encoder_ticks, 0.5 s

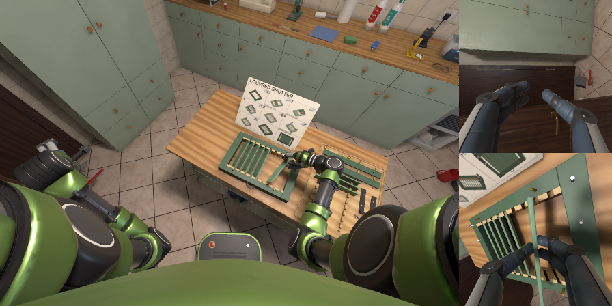R joints 31 1 88 67 -82 93, 518 -293 103, 29 36 -89, -58 -67 -46, 0, tips 0 -9 144, 12 9 146, -12 9 146. L joints 51 0 141 0 -105 -4, 391 589 422, 64 72 -26, -20 -17 -96, 20, tips 0 19 146, 12 -18 147, -12 -18 147. Torso joints 762. Base. Camera 98 2 931, 49 1 -87, 2 -100 0
2404,2059,3054,2816,1120,3111,0,0,-9,144,12,9,146,-12,9,146,2623,2045,3648,2045,850,2006,20,0,19,146,12,-18,147,-12,-18,147,762,0,0,2048

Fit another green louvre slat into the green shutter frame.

2349,2136,2888,2881,1060,2988,0,0,18,127,12,-15,132,-12,-16,132,2625,2044,3649,2047,849,2004,20,0,19,146,12,-18,147,-12,-18,147,763,0,0,2048
